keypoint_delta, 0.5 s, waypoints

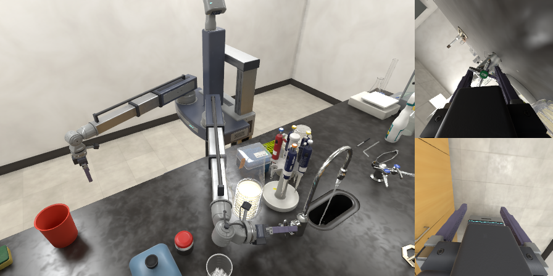R -637 935 931, 0 100 0, -52 0 86, 80. L 267 757 487, 94 25 22, -33 79 51, 51. Camera 1716, -1 60 80, 100 1 0

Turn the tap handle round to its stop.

R500500499 L498499499510438527489563470
